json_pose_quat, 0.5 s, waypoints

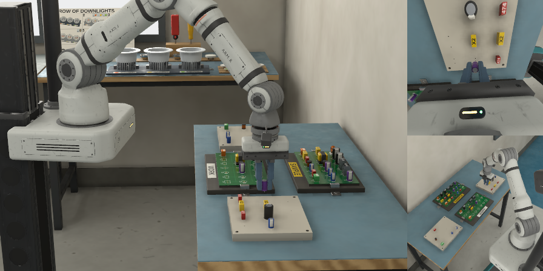R 605 -278 63, 1 -1 -100, -99 -17 -1, 14. Base. Camera 670 -1866 680, -13 95 -29, 99 13 -1
{"arm": {"position": [0.605, -0.278, 0.063], "rotation": [0.000, -0.764, 0.645, -0.004], "gripper": 0.014}, "base": [0.000, 0.000, 0.000]}

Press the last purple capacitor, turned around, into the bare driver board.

{"arm": {"position": [0.601, -0.256, 0.096], "rotation": [-0.003, -0.910, 0.415, -0.001], "gripper": 0.000}}
